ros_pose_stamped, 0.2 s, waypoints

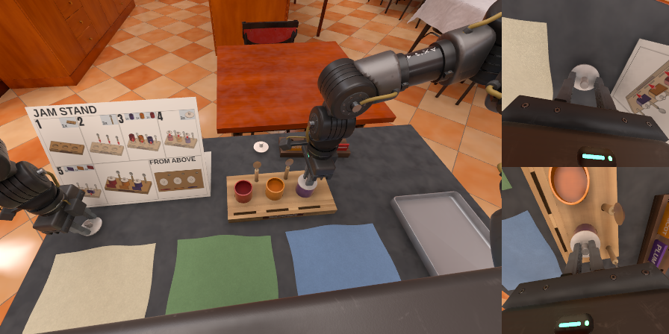R 437 -214 90, 0 0 -100, 100 -3 0, 14. L 405 420 24, 0 -4 -100, 100 -3 1, 35. Base. Head -7 53. Camera 124 -9 584, 60 -7 -80, -12 -99 0
right_pose: {position: {x: 0.4368, y: -0.2144, z: 0.0898}, orientation: {x: -0.716, y: -0.698, z: 0.001, w: 0.000}}
right_gripper: {position: 0.0139}
left_pose: {position: {x: 0.4047, y: 0.4198, z: 0.0238}, orientation: {x: 0.716, y: 0.698, z: -0.012, w: 0.015}}
left_gripper: {position: 0.0354}
base: {forward: 0.0000, left: 0.0000, turn_left: 0.000}
head: {pan: -0.121, tilt: 0.919}

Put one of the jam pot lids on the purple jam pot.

right_pose: {position: {x: 0.4372, y: -0.2142, z: 0.0857}, orientation: {x: -0.716, y: -0.698, z: 0.001, w: -0.001}}
right_gripper: {position: 0.0110}
left_pose: {position: {x: 0.4048, y: 0.4200, z: 0.0242}, orientation: {x: 0.716, y: 0.698, z: -0.012, w: 0.015}}
base: {forward: 0.0001, left: 0.0000, turn_left: 0.000}
